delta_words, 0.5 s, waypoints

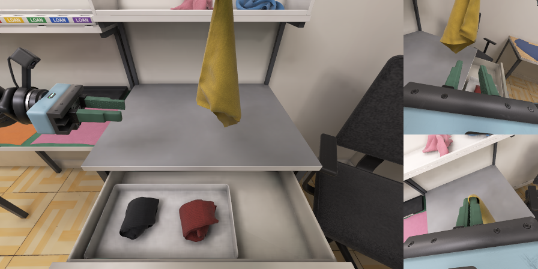R 26 -15 360, 17 57 80, 98 0 -20, 2. L -178 195 294, 96 19 18, 19 0 -98, 34. Base. Head 0 42. Camera 523, 0 67 74, 100 0 0

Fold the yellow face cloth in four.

R left 1 away 1 ccw 15 close 2 L right 0
